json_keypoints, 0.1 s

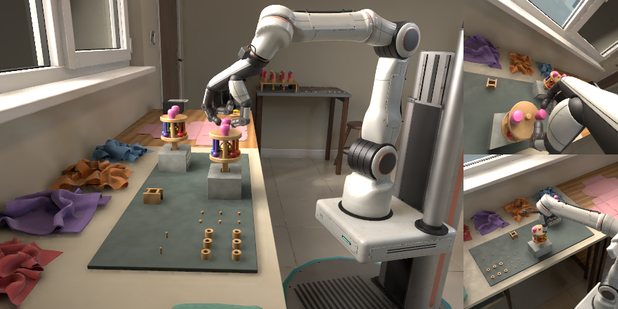R 531 -7 187, -2 0 -100, 65 -76 -1, 19, tips 24 38 155, 24 95 157, 9 62 105, -14 57 90, -31 56 81. Base. Camera 745 937 410, -23 -93 -30, -97 23 1
{"arm": {"points": [533.4, -6.5, 307.2, 518.1, 7.9, 187.4, 543.5, -21.6, 187.0], "thumb": [24.4, 38.2, 154.7], "index": [24.3, 94.8, 157.0], "middle": [9.0, 61.9, 104.5], "ring": [-14.1, 57.4, 90.5], "little": [-30.6, 56.2, 80.5]}, "base": [0.0, 0.0, 0.000]}

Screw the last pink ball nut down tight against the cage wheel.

{"arm": {"points": [532.2, -7.2, 308.7, 514.9, 1.8, 188.7, 548.5, -17.4, 188.7], "thumb": [24.3, 38.5, 155.0], "index": [24.2, 94.7, 156.9], "middle": [8.9, 61.8, 105.5], "ring": [-14.1, 57.4, 93.5], "little": [-30.3, 56.0, 81.8]}, "base": [-0.1, 0.0, 0.000]}
